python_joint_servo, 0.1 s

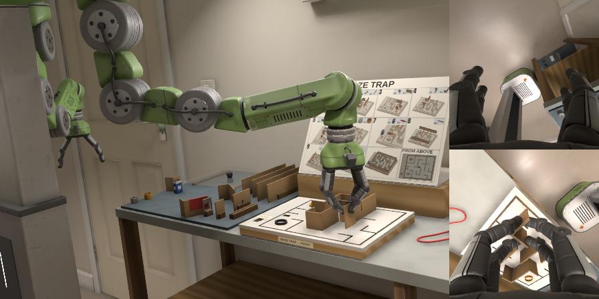R joints 57 4 63 31 138 123 -55, 347 -603 104, 0 2 -100, -71 70 1, 0, tips 20 -9 145, 18 7 145, -18 8 145, -18 -10 146. L joints 46 -27 76 61 124 143 -136, 341 465 138, 0 0 -100, 83 -55 0, 126, tips 18 74 147, 18 -74 147, -18 -74 147, -18 74 147. Torso joints 784. Base. Camera -624 -1189 462, 71 68 -18, 68 -73 -10
right.servo_j([0.996, 0.067, 1.099, 0.549, 2.412, 2.142, -0.955])
right.gripper.move(0.000)
right.move_thumb(0.020, -0.009, 0.145)
right.move_index(0.018, 0.007, 0.145)
right.move_middle(-0.018, 0.008, 0.145)
right.move_ring(-0.018, -0.010, 0.146)
left.servo_j([0.804, -0.465, 1.324, 1.066, 2.165, 2.490, -2.366])
left.gripper.move(0.126)
left.move_thumb(0.018, 0.074, 0.147)
left.move_index(0.018, -0.074, 0.147)
left.move_middle(-0.018, -0.074, 0.147)
left.move_ring(-0.018, 0.074, 0.147)
torso.move(0.784)
base.move(0.000, 0.000, 0.000)

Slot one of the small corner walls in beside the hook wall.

right.servo_j([0.996, 0.064, 1.038, 0.574, 2.451, 2.065, -0.912])
right.move_thumb(0.016, 0.015, 0.130)
right.move_index(0.021, -0.030, 0.119)
right.move_middle(-0.015, -0.030, 0.116)
right.move_ring(-0.015, 0.030, 0.115)
